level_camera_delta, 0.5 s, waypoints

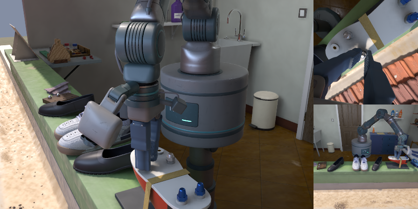R -30 326 574, 0 100 0, -43 0 -91, 12. Base. Camera 470, 0 33 95, 100 1 0

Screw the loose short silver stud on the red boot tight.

R500501500500500500511 B500500500
